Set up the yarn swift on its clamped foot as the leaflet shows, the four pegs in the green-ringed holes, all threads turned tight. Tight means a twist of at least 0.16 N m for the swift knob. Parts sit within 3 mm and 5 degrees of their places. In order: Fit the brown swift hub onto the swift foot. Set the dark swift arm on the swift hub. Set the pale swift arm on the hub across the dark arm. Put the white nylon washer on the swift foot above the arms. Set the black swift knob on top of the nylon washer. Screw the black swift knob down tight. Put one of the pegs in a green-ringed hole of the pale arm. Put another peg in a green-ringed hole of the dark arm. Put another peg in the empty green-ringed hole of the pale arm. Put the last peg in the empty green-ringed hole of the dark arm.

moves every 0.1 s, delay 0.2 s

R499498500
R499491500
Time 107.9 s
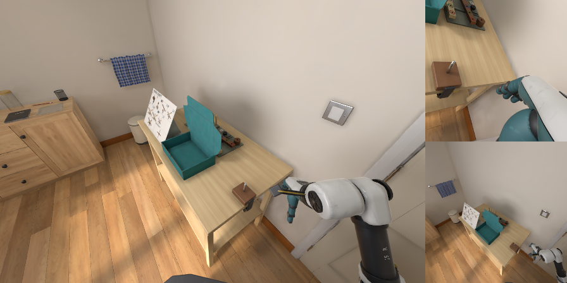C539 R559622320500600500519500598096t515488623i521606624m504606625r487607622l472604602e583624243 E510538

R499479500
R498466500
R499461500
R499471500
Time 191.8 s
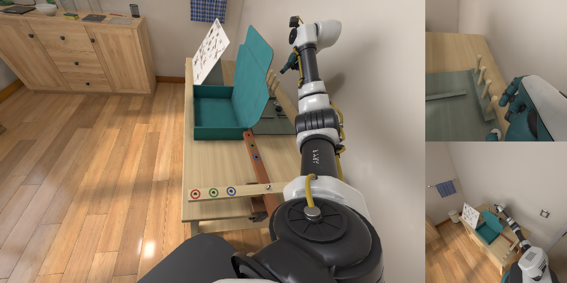C550 R585574425471594518554500584026t516518606i516575608m506544574r490540566l479539559e574567323 E460542

hold
hold
hold
hold
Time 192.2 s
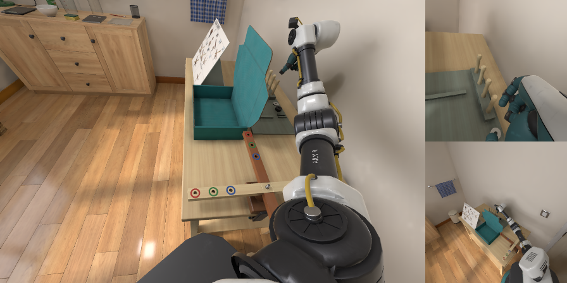C550 R585575425471594518554500584026t516518606i516575608m506544574r490540566l479539559e574567324 E460542

R500499497
R499505498e498506502
R499515498e500515502
R498524498499500500500e504523501
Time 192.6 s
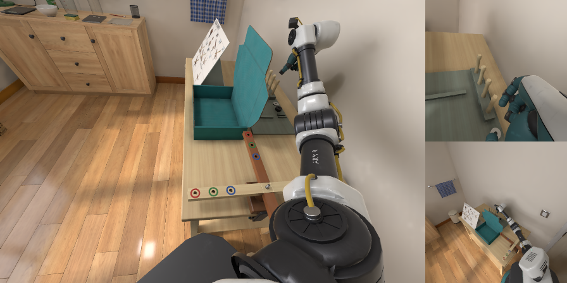C550 R585575425471594518554500584026t516518606i516575608m506544574r490540566l479539559e574567324 E460542

R499525498e508524498
R500519498e511520497
R501513496501500500500e511516497
R501503495e508508497
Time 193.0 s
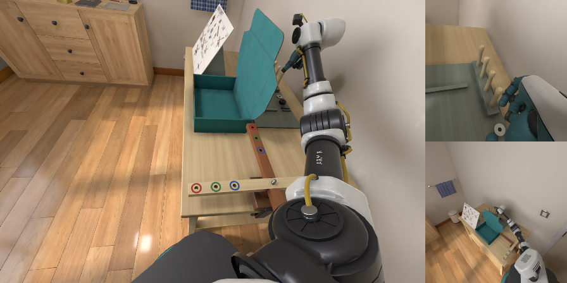C552 R589575421472594518555501584026t516518606i516575608m506544574r490540566l479539559e582565318 E460542

hold
hold
R500499497
hold
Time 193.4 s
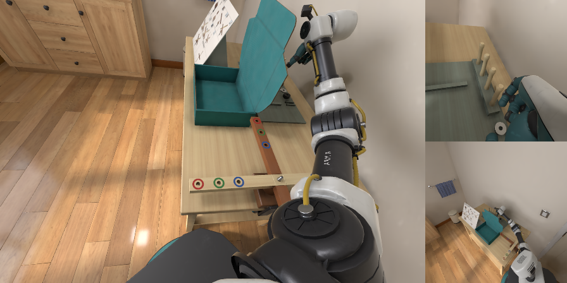C552 R591571418472594519555500584026t516518606i516575608m506544574r490540566l479539559e586562315 E460542

hold
R505509498500503500500
R512520499500507500500
R519531501500511499500
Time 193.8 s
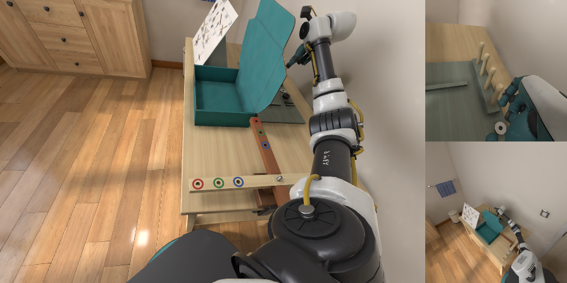C552 R592573419472594518556501583026t516518606i516575608m506544574r490540566l479539559e586563315 E460542

R521537501500512499500
R522540502499513499500
R522539501499513499500
R518536501499512499500
